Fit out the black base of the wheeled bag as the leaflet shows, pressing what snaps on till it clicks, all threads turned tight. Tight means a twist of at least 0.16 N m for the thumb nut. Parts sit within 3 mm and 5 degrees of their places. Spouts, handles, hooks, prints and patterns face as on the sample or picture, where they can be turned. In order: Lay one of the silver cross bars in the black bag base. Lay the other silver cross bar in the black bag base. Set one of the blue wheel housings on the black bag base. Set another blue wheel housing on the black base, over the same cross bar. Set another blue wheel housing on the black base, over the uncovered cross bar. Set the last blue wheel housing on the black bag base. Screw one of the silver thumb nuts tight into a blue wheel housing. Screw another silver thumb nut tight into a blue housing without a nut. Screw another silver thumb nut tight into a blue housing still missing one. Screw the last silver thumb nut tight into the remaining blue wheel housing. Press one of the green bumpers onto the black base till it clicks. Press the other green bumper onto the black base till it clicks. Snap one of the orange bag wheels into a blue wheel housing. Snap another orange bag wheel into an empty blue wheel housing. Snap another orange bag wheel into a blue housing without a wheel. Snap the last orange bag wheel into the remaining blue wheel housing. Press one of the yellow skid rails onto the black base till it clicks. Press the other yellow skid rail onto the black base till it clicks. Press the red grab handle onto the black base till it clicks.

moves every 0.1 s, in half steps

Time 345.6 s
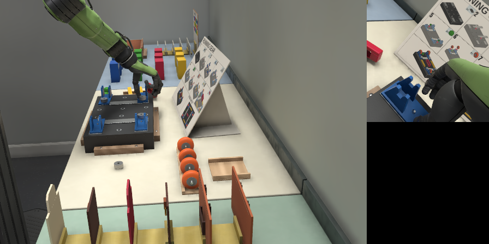C523 R469624599501600500593499536039t518518625i524572625m506572625r490540566e423534533

R528498496501496496500t499506499
R524498487500494497500t497504500
R515500478t496502500
R509502473500496500500t496500500
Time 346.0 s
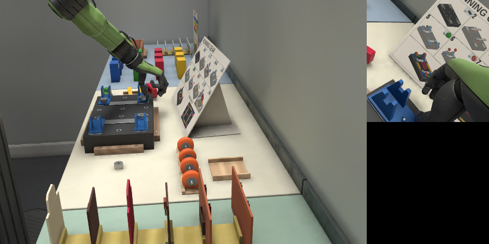C523 R474624597503600501592497539031t518526624i524572625m506572625r490540566e425531533

R499502472500496503500t495497500
R487502476499496504500
R478500485499496504500t498494501
R473500494499494504500t499493501
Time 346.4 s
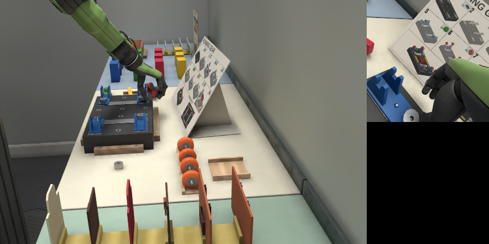C523 R472624592501600500591499542031t513526624i524572625m506572625r490540566e426527530

R472500504t501493501
R472500515499496501500
R477500525500496500500t504496501
R487498531501496499500t505499500
